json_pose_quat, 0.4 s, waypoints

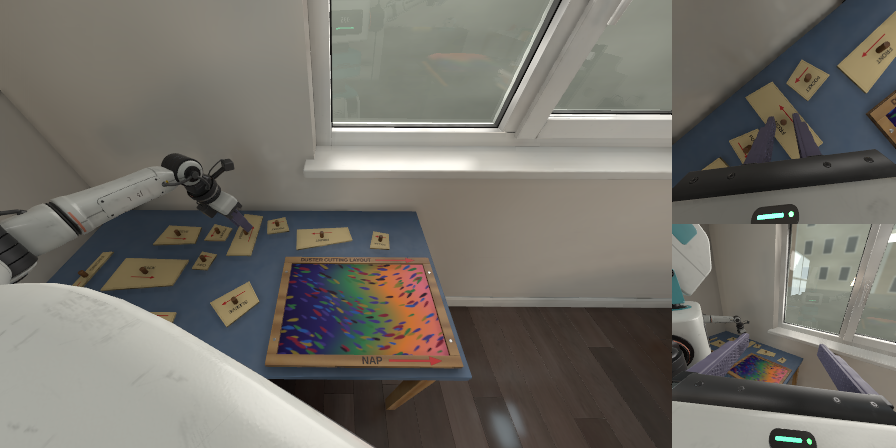R 254 -395 519, 58 80 -13, 80 -59 -8, 128. L 473 523 51, 32 -3 -95, -10 -100 0, 32. Base. Head 26 46. Camera 142 35 582, 63 31 -72, 44 -90 0
{"right": {"position": [0.254, -0.395, 0.519], "rotation": [0.323, -0.684, -0.315, -0.573], "gripper": 0.128}, "left": {"position": [0.473, 0.523, 0.051], "rotation": [0.009, 0.986, -0.048, 0.160], "gripper": 0.032}, "base": [0.000, 0.000, 0.000], "head": [0.455, 0.801]}

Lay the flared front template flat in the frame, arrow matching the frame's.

{"right": {"position": [0.254, -0.394, 0.519]}, "left": {"position": [0.474, 0.523, 0.027], "rotation": [0.009, 0.986, -0.048, 0.161]}, "head": [0.453, 0.799]}
